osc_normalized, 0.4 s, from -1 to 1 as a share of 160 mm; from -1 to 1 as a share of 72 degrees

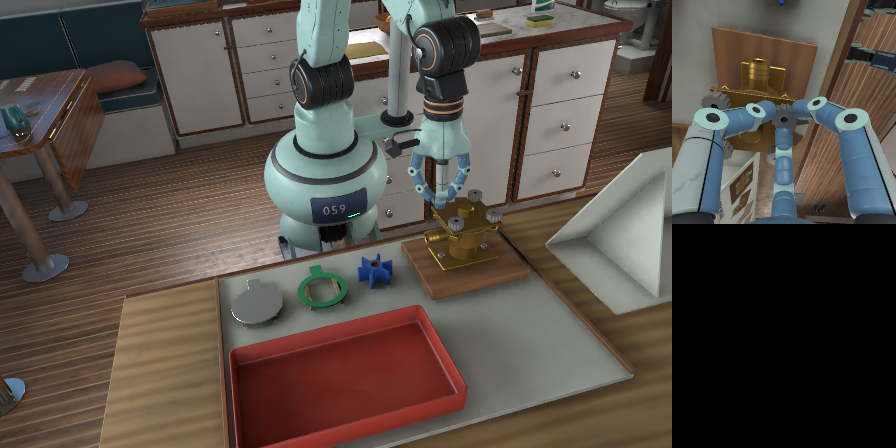R 409 102 142, 0 0 -100, -93 36 0, 18, tips 0 -17 145, 15 8 145, -15 8 145. Base. Camera 1074 -208 593, -81 15 -56, 24 97 -8

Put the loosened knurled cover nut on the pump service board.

[0.024, -0.004, 0.091, 0.000, 0.000, -0.010, 0.96, 0.000, 0.000, 0.000, 0.000, 0.000, 0.000, 0.000, 0.000, 0.000, 0.000, 0.000, 0.000]
